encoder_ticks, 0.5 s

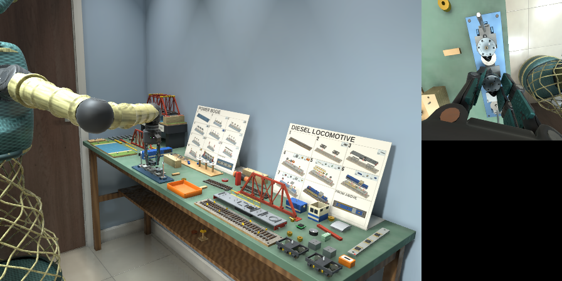R joints 148 98 21 122 79 84 -21, 502 -534 71, 0 1 -100, -77 64 0, 33. Torso joints 675. Base. Camera -559 -1681 529, 78 59 -22, 61 -79 3
3737,3161,2287,3441,2944,3007,1810,33,675,0,0,2048

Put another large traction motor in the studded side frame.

3733,3152,2270,3436,2940,2985,1812,23,675,0,0,2048
